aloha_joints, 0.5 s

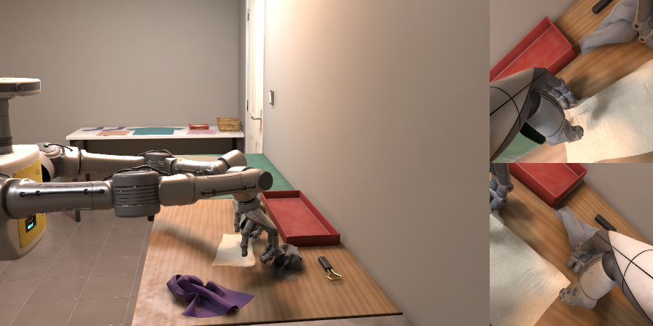R joints 90 37 -83 53 -91 69 -148, 768 -98 37, -30 -2 -95, 95 6 -30, 39, tips 14 24 134, 25 80 136, 7 77 135, -12 78 131. L joints 77 34 -61 78 64 -85 55, 766 94 35, -30 1 -96, -95 3 30, 44, tips 14 -23 134, 24 -85 135, 6 -82 135, -12 -78 131. Torso joints 553. Base. Camera 601 -1314 571, 11 97 -21, 99 -11 1
[1.340, 0.585, -1.061, 1.353, 1.125, -1.490, 0.956, 0.42, 0.014, -0.023, 0.134, 0.024, -0.085, 0.135, 0.006, -0.082, 0.135, -0.012, -0.078, 0.131, 1.572, 0.639, -1.441, 0.920, -1.582, 1.211, -2.582, 0.37, 0.014, 0.024, 0.134, 0.025, 0.080, 0.136, 0.007, 0.077, 0.135, -0.012, 0.078, 0.131, 0.553, 0.000, 0.000, 0.000]

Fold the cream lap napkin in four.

[1.344, 0.680, -1.057, 1.531, 1.053, -1.474, 1.042, 0.37, 0.014, -0.023, 0.134, 0.025, -0.078, 0.135, 0.006, -0.078, 0.135, -0.012, -0.078, 0.132, 1.617, 0.761, -1.444, 1.127, -1.660, 1.147, -2.458, 0.36, 0.014, 0.024, 0.134, 0.025, 0.078, 0.135, 0.007, 0.078, 0.135, -0.011, 0.079, 0.132, 0.554, 0.000, 0.000, 0.000]
